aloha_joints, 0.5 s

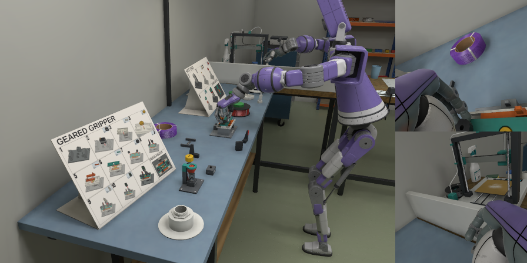R joints 100 87 -76 131 -142 76 -45, 497 -371 226, 66 24 -71, 34 -94 0, 30, tips 16 16 107, 16 78 108, 6 44 74, -10 40 66. L joints 111 67 -102 86 57 -56 62, 574 451 83, 1 2 -100, -87 -49 -2, 16, tips 15 -29 124, 24 -59 125, 6 -61 125, -10 -43 56. Torso joints 472. Base. Camera 240 1912 657, 28 -88 -39, -95 -31 0
[1.943, 1.176, -1.787, 1.497, 0.994, -0.971, 1.077, 0.17, 0.015, -0.029, 0.124, 0.024, -0.059, 0.125, 0.006, -0.061, 0.125, -0.010, -0.043, 0.056, 1.752, 1.520, -1.331, 2.288, -2.472, 1.323, -0.777, 0.31, 0.016, 0.016, 0.107, 0.016, 0.078, 0.108, 0.006, 0.044, 0.074, -0.010, 0.040, 0.066, 0.472, 0.000, 0.000, 0.000]

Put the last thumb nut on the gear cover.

[1.960, 1.207, -1.833, 1.455, 1.159, -0.788, 0.723, 0.01, 0.015, -0.045, 0.119, 0.023, -0.053, 0.123, 0.006, -0.052, 0.121, -0.010, -0.043, 0.056, 1.750, 1.518, -1.333, 2.286, -2.474, 1.323, -0.776, 0.31, 0.016, 0.016, 0.107, 0.016, 0.078, 0.107, 0.006, 0.044, 0.074, -0.010, 0.040, 0.065, 0.472, 0.000, 0.000, 0.000]
